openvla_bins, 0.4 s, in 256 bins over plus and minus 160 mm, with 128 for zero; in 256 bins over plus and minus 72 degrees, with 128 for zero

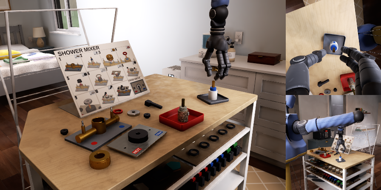R 327 -97 1124, 3 94 34, 41 29 -86, 43, tips 0 -34 177, 15 32 178, -15 32 178. Camera 420, -4 -94 -33

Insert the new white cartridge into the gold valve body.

127 156 138 128 131 129 72 128 128 128 128 128 128 128 128 128
